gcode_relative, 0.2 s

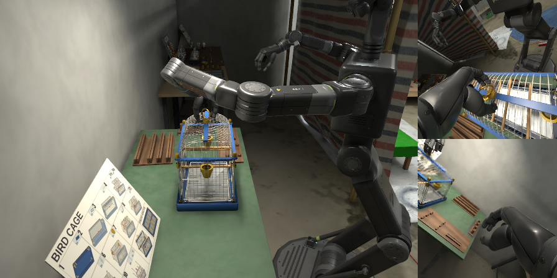R 492 -291 375, 26 22 -94, 72 60 35, 17, tips 15 31 124, 24 63 125, 7 63 125, -10 41 66, -21 39 60. L 497 306 319, -2 -4 -100, 38 92 -5, 50, tips 15 -14 124, 24 -79 125, 7 -80 125, -10 -41 64, -22 -39 58. Base. Camera -43 1230 752, 44 -78 -44, -87 -49 -2

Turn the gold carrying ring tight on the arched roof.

T1 G91 G1 X0.0 Y0.0 Z0.0 A0.0 B0.0 C0.0 S17.0
T2 G91 G1 X0.1 Y-0.5 Z25.4 A-0.7 B-0.4 C3.5 S49.9
